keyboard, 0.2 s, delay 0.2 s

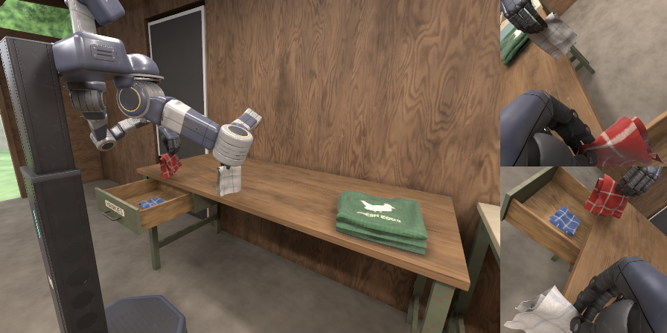R -94 269 986, 0 100 1, -78 0 63, 0, tips 16 41 123, 21 57 125, 4 56 125, -12 53 122, -27 54 109. L -426 270 1242, 1 100 0, -78 1 63, 0, tips 16 -41 123, 21 -57 125, 4 -57 125, -13 -53 121, -28 -54 109. Base. Camera 1243, 1 26 97, 100 -2 0

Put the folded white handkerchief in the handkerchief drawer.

R> d1 x1 L> d1 x1 B -12 22 0.0
